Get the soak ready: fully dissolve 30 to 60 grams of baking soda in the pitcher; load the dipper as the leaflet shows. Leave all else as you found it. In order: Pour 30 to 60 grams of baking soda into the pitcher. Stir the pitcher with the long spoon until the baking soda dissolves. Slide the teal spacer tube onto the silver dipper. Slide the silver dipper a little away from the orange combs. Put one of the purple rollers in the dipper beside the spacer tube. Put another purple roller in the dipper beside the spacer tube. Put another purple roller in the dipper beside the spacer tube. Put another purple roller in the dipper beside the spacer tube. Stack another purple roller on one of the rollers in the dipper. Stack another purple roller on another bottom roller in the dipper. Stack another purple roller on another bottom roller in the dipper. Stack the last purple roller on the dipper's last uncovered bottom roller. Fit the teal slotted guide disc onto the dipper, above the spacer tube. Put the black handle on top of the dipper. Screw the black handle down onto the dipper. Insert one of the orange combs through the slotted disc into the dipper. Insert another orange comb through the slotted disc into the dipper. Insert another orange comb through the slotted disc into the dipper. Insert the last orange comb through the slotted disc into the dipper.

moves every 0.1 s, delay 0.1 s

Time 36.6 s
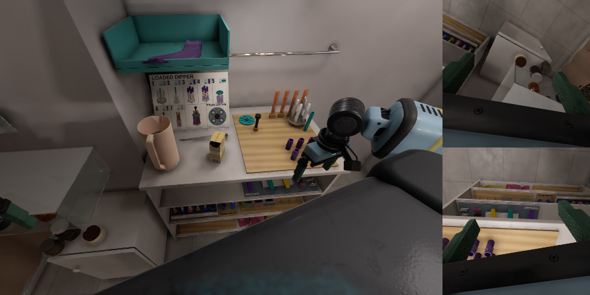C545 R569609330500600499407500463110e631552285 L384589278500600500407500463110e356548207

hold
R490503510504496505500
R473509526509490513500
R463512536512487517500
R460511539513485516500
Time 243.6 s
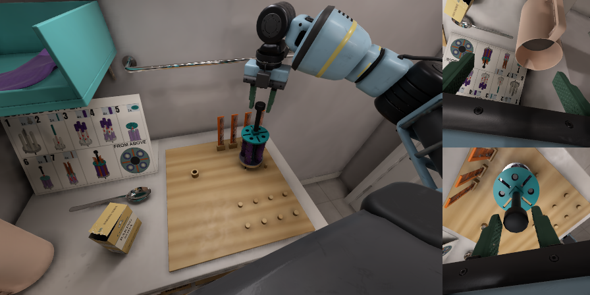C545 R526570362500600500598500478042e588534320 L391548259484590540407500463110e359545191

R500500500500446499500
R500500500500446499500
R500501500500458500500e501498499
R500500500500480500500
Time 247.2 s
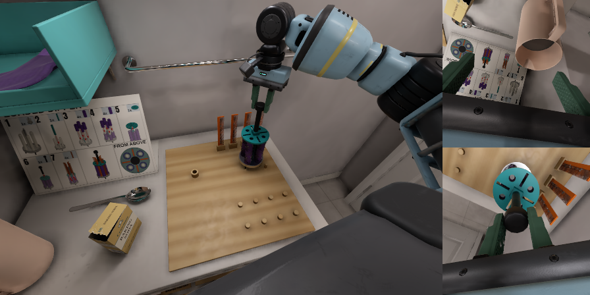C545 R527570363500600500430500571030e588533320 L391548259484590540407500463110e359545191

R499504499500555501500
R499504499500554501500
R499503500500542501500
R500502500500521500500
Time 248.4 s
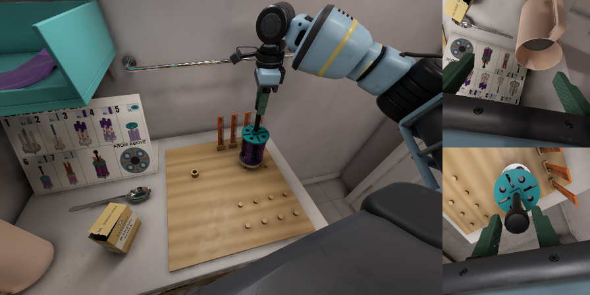C545 R526570363500600500502500600042e588534320 L391548259484590540407500463110e359545191

R501500500500488500500
R501500500500466500500e502498499
R500501500500451500500
R500500500501447500500
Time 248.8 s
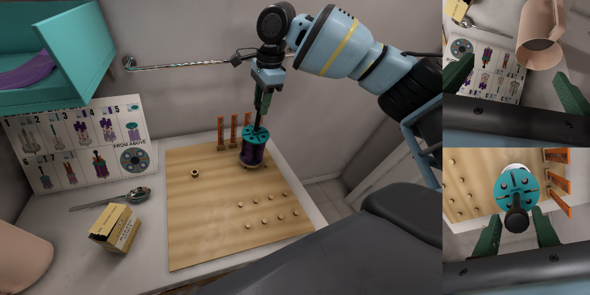C545 R527570362500600500459500591042e588533320 L391548258484590540407500463110e359545191

R500500500501446500500
R500500500500446499500e499499500
R500500500500446499500
R500500500500447500500
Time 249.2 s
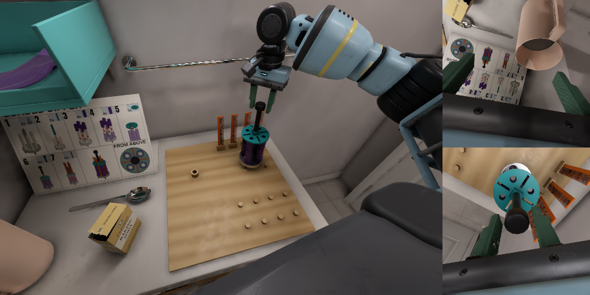C545 R526570363500600500409500542042e588534320 L391548259484590540407500463110e359545191

R500501500500447500500
R500500500500446499500e501498499
R500501500500446499500
R499500500500446500500
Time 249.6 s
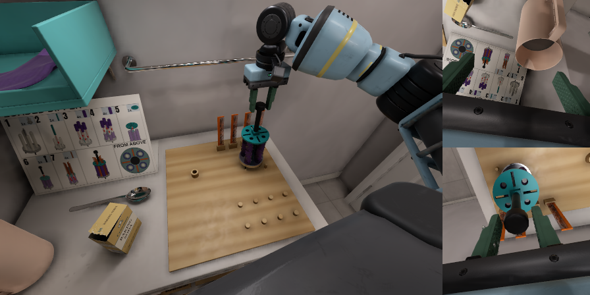C545 R527571363500600500411500454042e588534320 L391548259484590540407500463110e359545191

R500500500500446500500
R500500500501446500500e502499499
R500500500501446500500
R500500500500446499500
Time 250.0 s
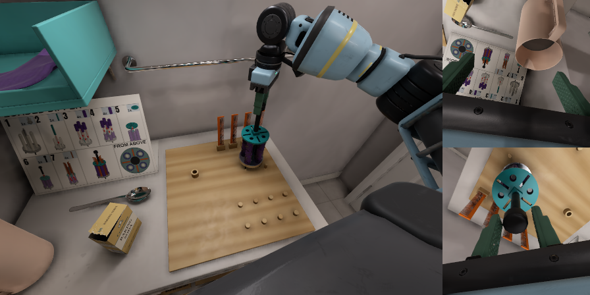C545 R526571363500600500463500407042e588535320 L391548259484590540407500463110e359545191

R500500500500447499500
R500501500500447500500e502499499
R500500500501446500500
R500500500501446500500
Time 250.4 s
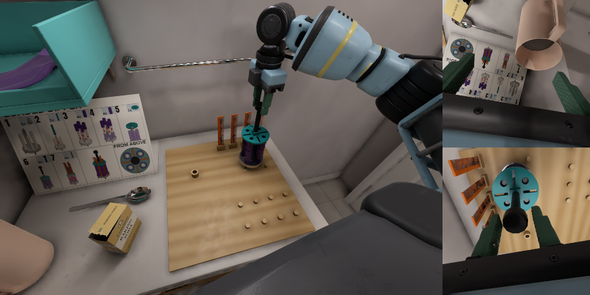C545 R527571362500600500542500409042e588535320 L391548259484590540407500463110e359545191

R500500500500446499500
R500500500500446499500e498499501
R500500500500446500500
R500500500500447500500
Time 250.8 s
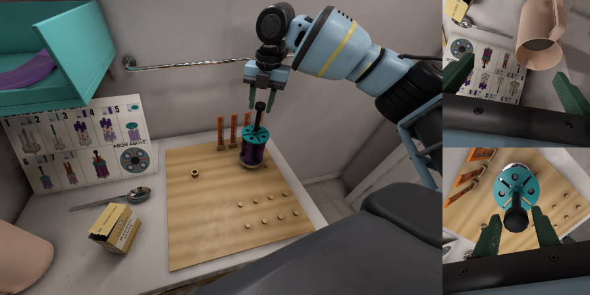C545 R526570362500600500598500479042e588535320 L391548259484590540407500463110e359545191

R500500500501447500500e502499499
R500500500501446500500
R500500500500458500500
R500501500500480500500
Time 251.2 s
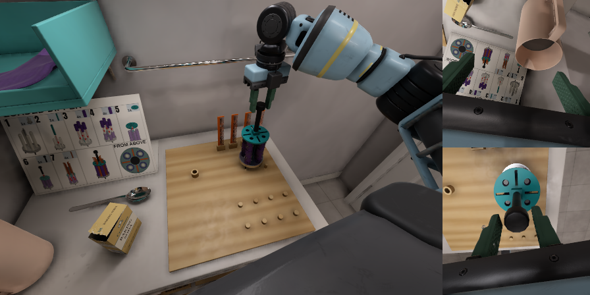C545 R526570362500600500589500546042e588535320 L391548259484590540407500463110e359545191

hold
hold
R500500500500500500484
hold
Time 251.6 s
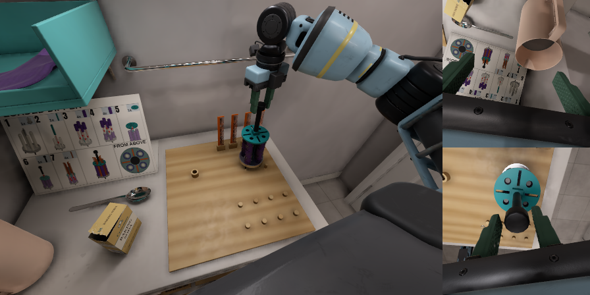C545 R526570362500600500584500555041e588535320 L391548259484590540407500463110e359545191

hold
hold
hold
R500503500500500500495
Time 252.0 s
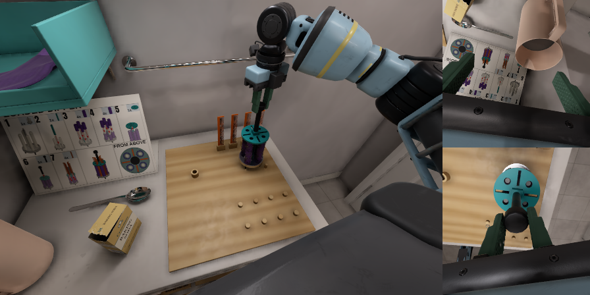C545 R527570362500600500584500555030e588535320 L391548259484590540407500463110e359545191

R500504500500513500500
R500504500500534500500
R499504500499549500500e500499500
R499504500499554500500e500498500
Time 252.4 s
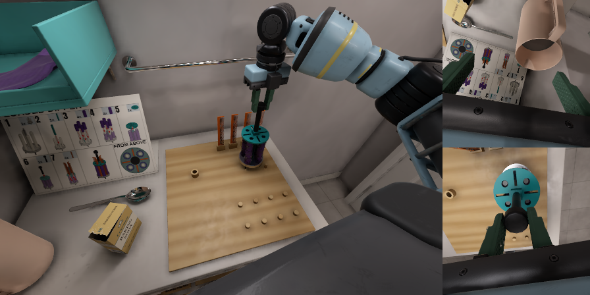C545 R527570363500600501597500524030e588536320 L391548259484590540407500463110e359545191

R500504500499554500500
R500504500499554500500
R500504500499555501500
R500504500500555501500e502500499
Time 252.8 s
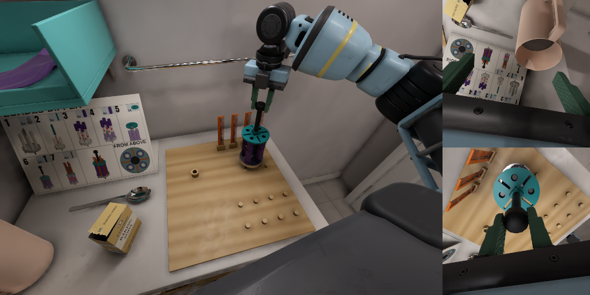C545 R527570362500600500578500438030e588535320 L391548258484590540407500463110e359545191

R500504500500554501500e502498499
R500504500499554501500e502500499
R500504500499555501500e501501500
R500504500499555500500
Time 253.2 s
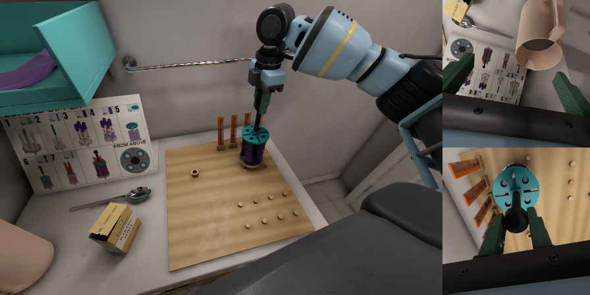C545 R526570363500600500508500400030e588534320 L391548259484590540407500463110e359545191

R501504500499546500500
R501504499499532500500
R500504499499522500500
R500504499499519500500
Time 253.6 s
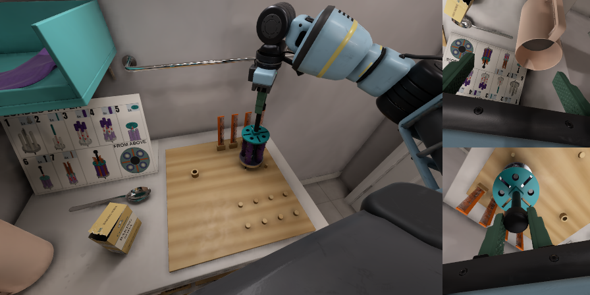C545 R526570363500600501457501410030e588535320 L391547258484590540407500463110e359545191

R500504499499518500500
R500504499499518500500
R500504499499526500500e501499499
R500504499499541501500e502498499
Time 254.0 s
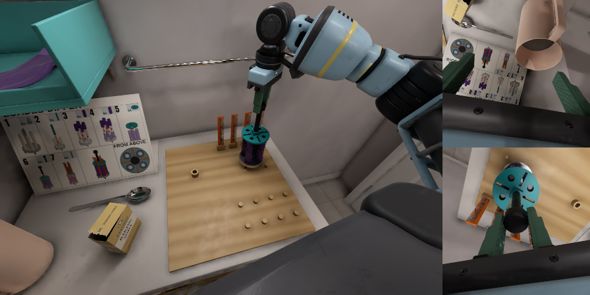C545 R526570363500600501436501423030e588535320 L391548259484590540407500463110e359545191

R500504499499551501500e502500499
R500504499499554501500e501502500
R500504499499546501500e501502500
R500504499499532501500e501502500
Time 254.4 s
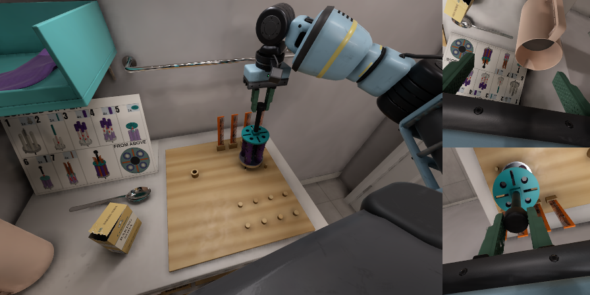C545 R527571363501600501401501486030e588534320 L391548259484590540407500463110e359545191

R499504500499522501500e500502500
R499504500499519501500e500501500
R499504499499518501500
R499504499499518501500
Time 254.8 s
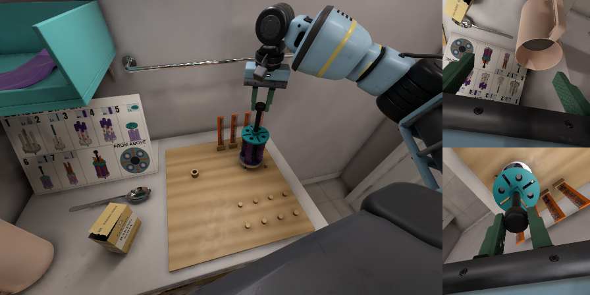C545 R527571363501600501403501523030e588534320 L391548259484590540407500463110e359545191

R499504499499526502500
R499504499500541502500
R499504500500543501500
R499504500500531501500
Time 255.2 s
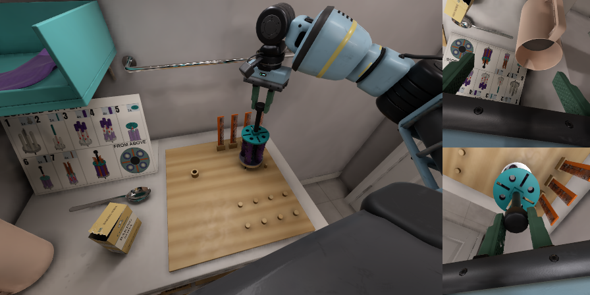C545 R527571363501600500427500568030e588535320 L391548259484590540407500463110e359545191

R499504500500522501500e502499499
R499504500500519501500
R499504500500518501500
R499504500500518501500
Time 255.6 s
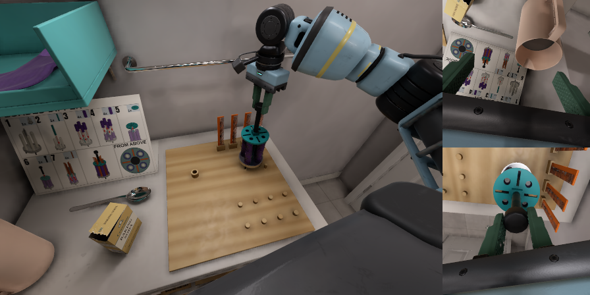C545 R527571363500600500450500587030e588534320 L391548259484590540407500463110e359545191

R499504500500526501500
R499504500500541501500
R499503500500539500500e502499499
R499501500501520500500
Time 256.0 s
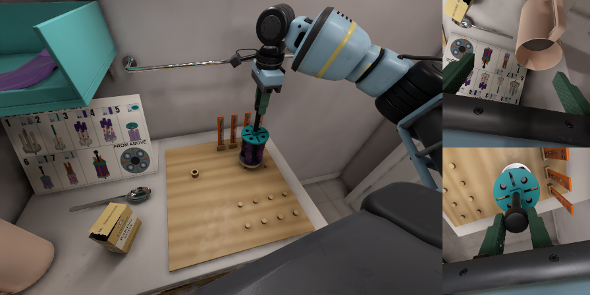C545 R526571363500600500497500600030e588534320 L391548259484590540407500463110e359545191

R500500500
R500500500
hold
hold
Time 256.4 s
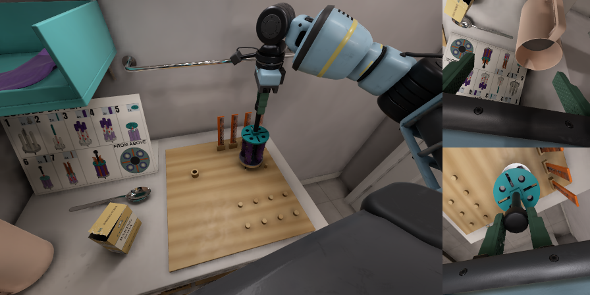C545 R526571362500600500502500600030e588534320 L391548259484590540407500463110e359545191

R500500500500500500512
hold
hold
hold
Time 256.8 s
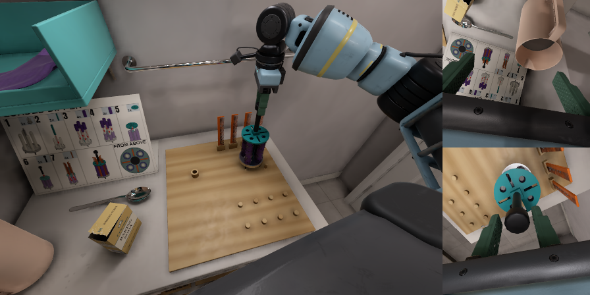C545 R526571362500600500502500600042e588534320 L391548259484590540407500463110e359545191

R500500500501488500500
R500500500501466500500
R500501500500452500500
R500501500500447499500
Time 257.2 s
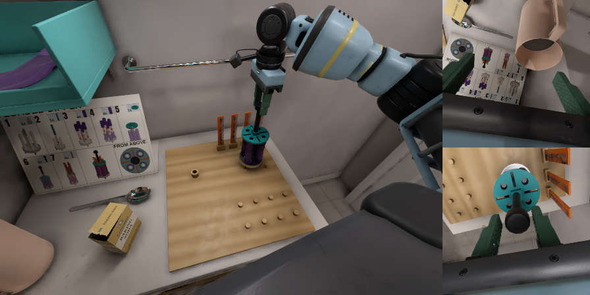C545 R526571362500600500460500591042e588535320 L391548259484590540407500463110e359545191

R500500500500446499500e501498499
R500500500500446500500
R500500501500446500500
R500501500500446499500
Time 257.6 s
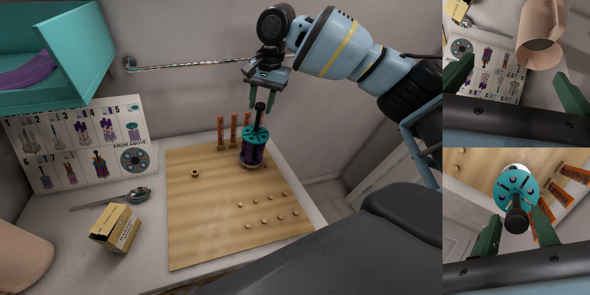C545 R526571362500600500409500542042e588534320 L391548259484590540407500463110e359545191

R500500500500447499500e500499500
R500500500500447500500
R500500500500446500500
R500499500500446500500e501499499
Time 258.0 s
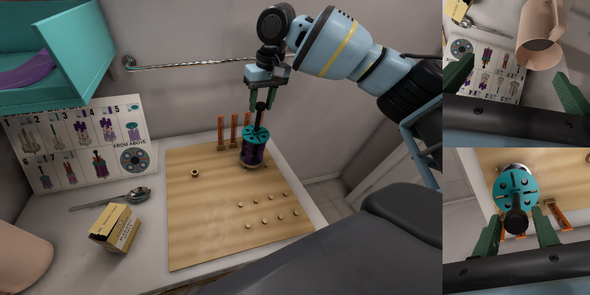C545 R527570362500600500407500463042e588534320 L391547258484590540407500463110e359545191

R500500500500446500500
R500500500501446500500
R500501500501446499500
R500500500500447499500e499498500
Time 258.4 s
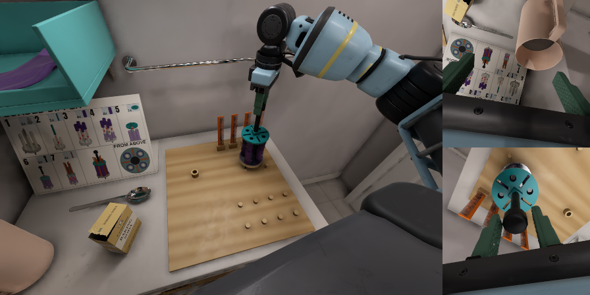C545 R527571362500600500473500404042e588535320 L391548259484590540407500463110e359545191

R500500500500447499500
R500500500500446500500
R500501500500446500500
R500500501501446500500e499499501
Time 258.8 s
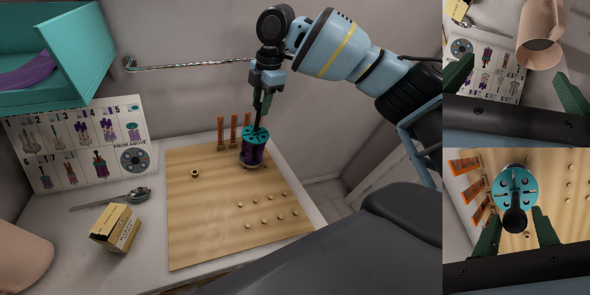C545 R527571363500600500551500414042e588536320 L391548259484590540407500463110e359545191

R500500500501446500500
R500500500500446500500
R500500500500446499500e501499499
R500500500501447499500
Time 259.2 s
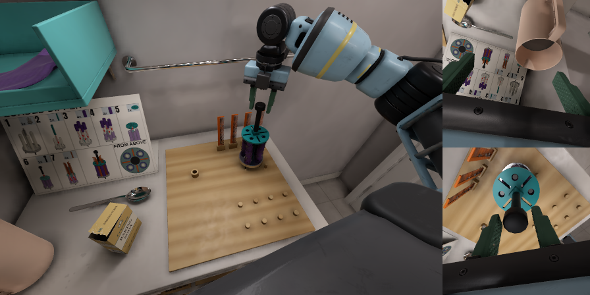C545 R526571362500600500598500479042e588535320 L391548259484590540407500463110e359545191

R500500500501447500500
R500501500500446500500
R500500500500458500500
R500500500500480500500e500497500
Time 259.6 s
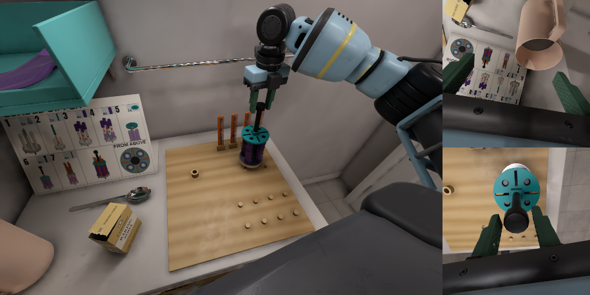C545 R526571363500600500586500551042e588536320 L391548259484590540407500463110e359545191

R500500500
hold
R500500500500500500484
hold
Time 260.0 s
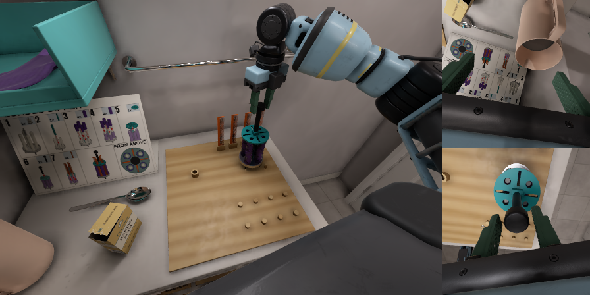C545 R526571363500600500584500555040e588535320 L391548259484590540407500463110e359545191

hold
hold
R500501500
R500503500500500500495
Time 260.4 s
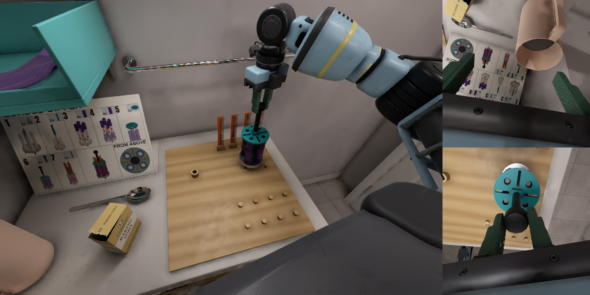C545 R526571363500600500584500555030e588535320 L391548259484590540407500463110e359545191

R500504500500513500500
R500504500500534500500
R499504500499549500500
R499504500499554500500e500500500
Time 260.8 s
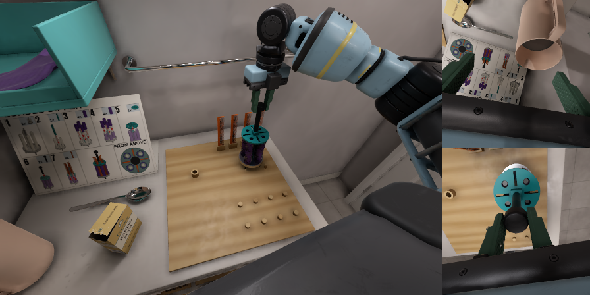C545 R527571363500600500599500514030e588536320 L391548259484590540407500463110e359545191

R500504500499554500500e500499500
R500504500499554500500e500499500
R500504500500555501500
R500504500500555501500
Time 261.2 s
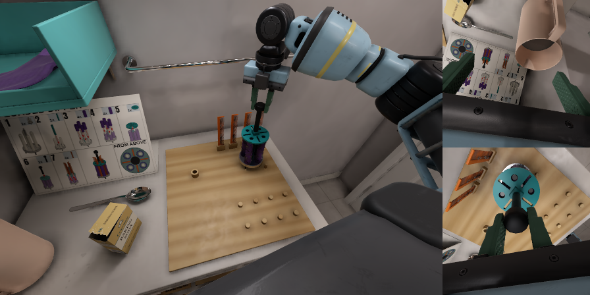C545 R527571363500600500578500438030e588535320 L391548259484590540407500463110e359545191

R500504500499554501500
R500504500499554501500
R500504500500555500500e502499499
R500504500500555500500e502498499
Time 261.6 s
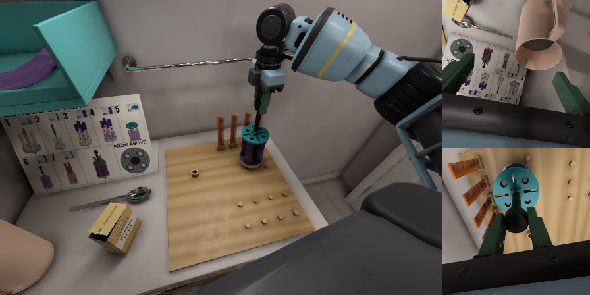C545 R526571363500600500508500400030e588535320 L391548259484590540407500463110e359545191

R500504500500554500500e500501500
R500504500499554501500e502502499
R500505500499555501500e502501499
R500504499499555500500e500501500
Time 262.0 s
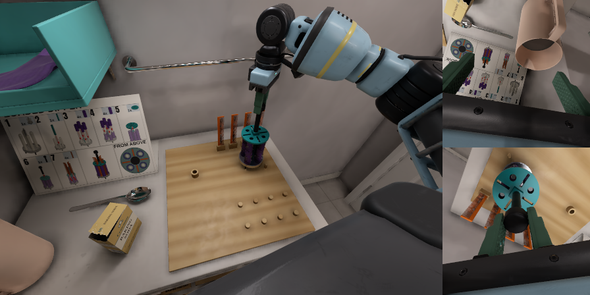C545 R526571363500600501441500419030e588535320 L391548259484590540407500463110e359545191

R500504499499554500500e502502499
R500505499499554501500e501502500
R500505499499555501500e501502500
R500505499499555501500e501502500
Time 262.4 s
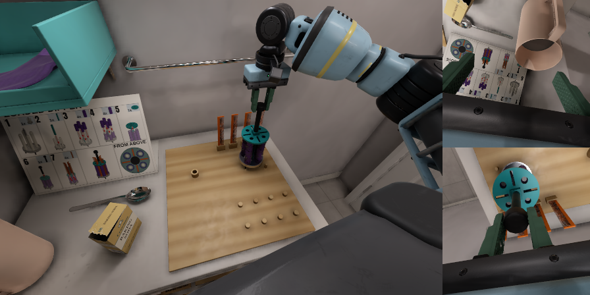C545 R527571363501600501400501498030e588534320 L391548259484590540407500463110e359545191

R499505499499554502500e501502500
R499505499499554502500e502502499
R499505500499547501500
R501504501500532500500
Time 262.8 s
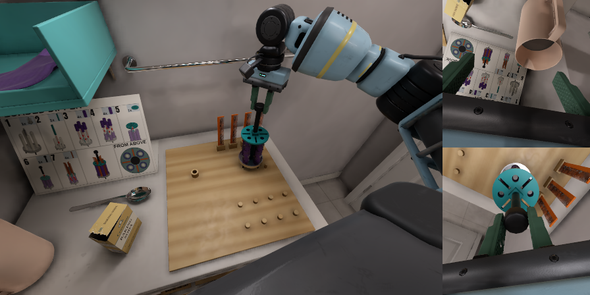C545 R526571363500600500426500568030e588535320 L391548259484590540407500463110e359545191

R501504501500522500500
R500500501499492500500
hold
hold
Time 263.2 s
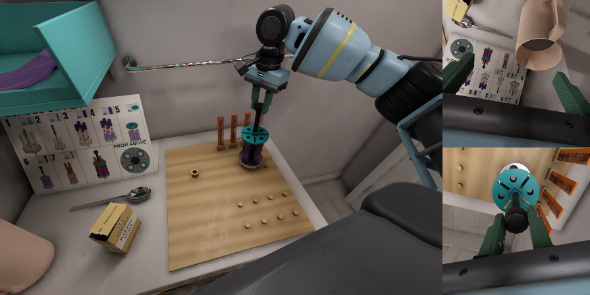C545 R526571363499600500428500569030e588535320 L391548259484590540407500463110e359545191

hold
hold
R500504499500500500490
R500508499500501500500
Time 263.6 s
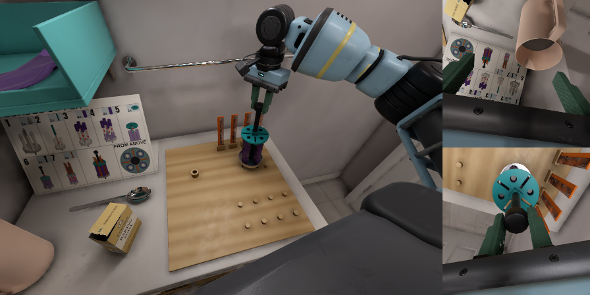C545 R526571363499600500428499569030e588535320 L391548259484590540407500463110e359545191

R500508500500504499500
R500508500499508500500
R500508500499507500500
R499508500500505500500
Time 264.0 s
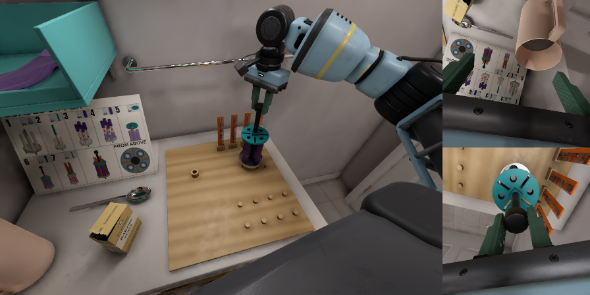C545 R526571363500600500433500574030e588536320 L391548259484590540407500463110e359545191

R500501501500500500500
hold
hold
hold
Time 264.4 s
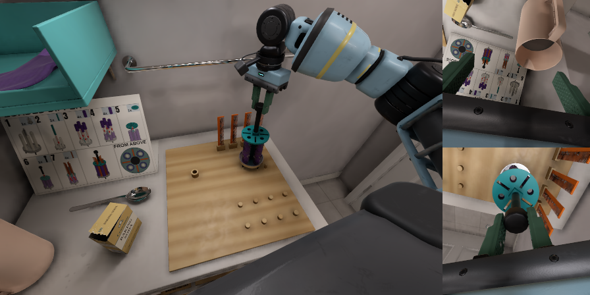C545 R527571363500600500433500574030e588535320 L391548259484590540407500463110e359545191

hold
R499501501500500500517
hold
hold
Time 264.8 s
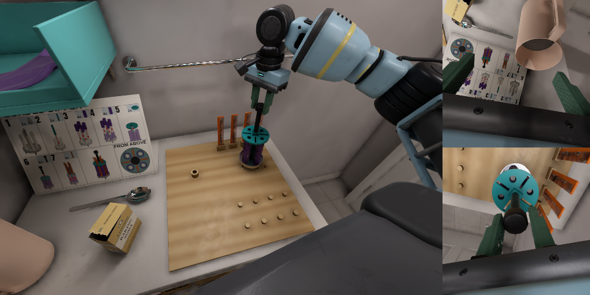C545 R526571363500600500433500574047e588536320 L391548259484590540407500463110e359545191

hold
hold
hold
R499480500500498500500
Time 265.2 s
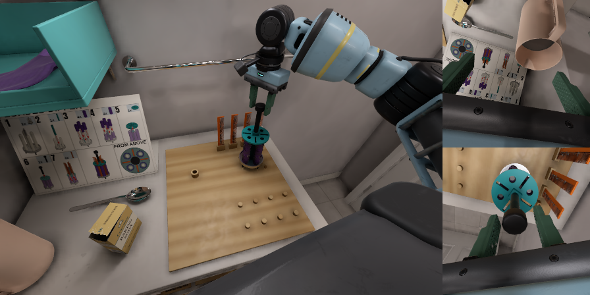C545 R526571363500600500433500574047e588536320 L391548259484590540407500463110e359545191

R498461501500494500481e494473499
R493459503500486500500e489466499
R489469506500477500500e484471500
R485479509500468500500e480476501
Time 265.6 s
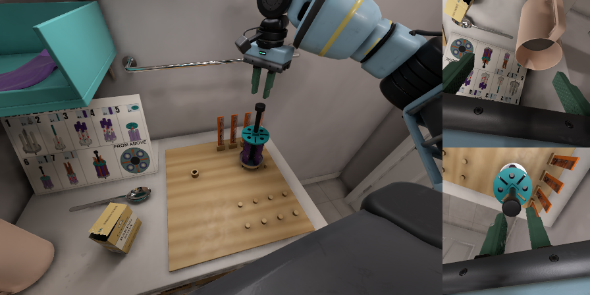C545 R524557364500600500422500562028e585526320 L391548259484590540407500463110e359545191

R483485511500462500500e477483502
R482495511500460500500
R483503510501460500500
R485513510501460500500
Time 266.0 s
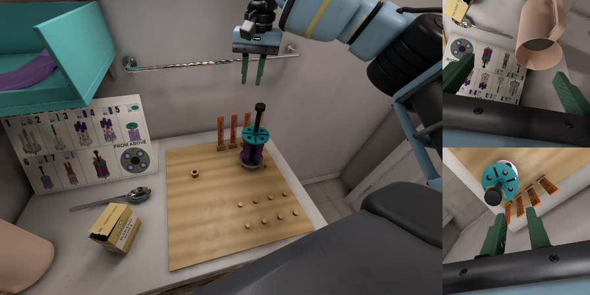C545 R517552368499600499401499511028e575519321 L391548259484590540407500463110e359545191

R486520509501460500500
R486522509501460499500e485507504
R485522509501460499500
R485522508500459500500
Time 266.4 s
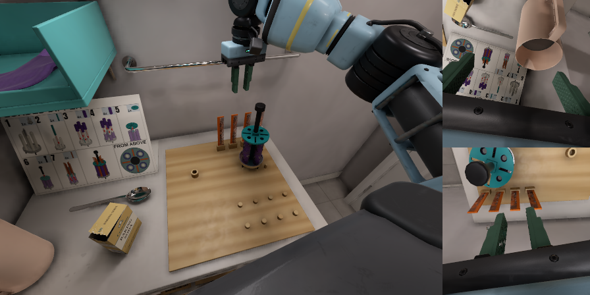C545 R509562373500600500416500445028e566524323 L391548259484590540407500463110e359545191

R486524508500459500500
R486522509501460500500
R486522509501460500500
R486522509501460500500e483507501
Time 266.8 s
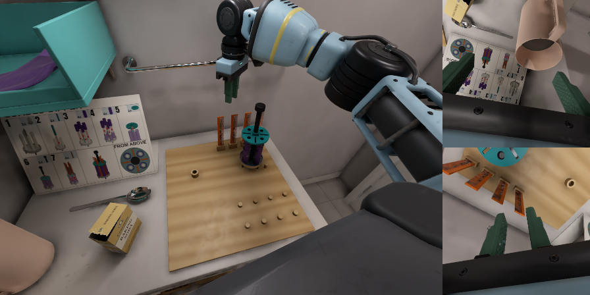C545 R504571376500600500456500410028e561528324 L391548259484590540407500463110e359545191

R485522508500460500500
R487522507500465499500
R490523506501471500500
R494518505501481500500
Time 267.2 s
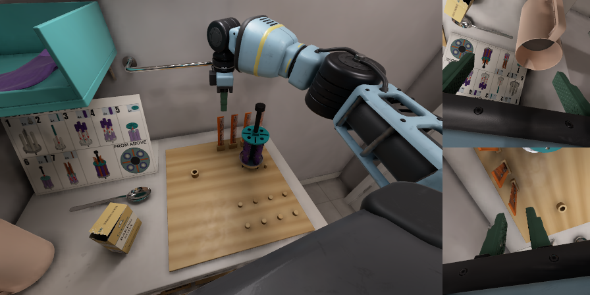C545 R498582380500600500515500401028e552534325 L391548259484590540407500463110e359545191

R497513503500490500500
R499506501500496500500
hold
R500500500
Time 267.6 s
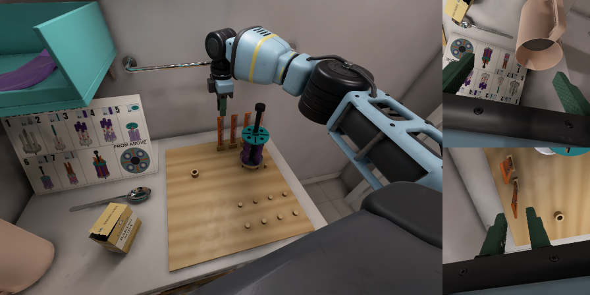C545 R497585380500600500525500403028e550536325 L391548259484590540407500463110e359545191

hold
R500501500
R500507499
R500513499
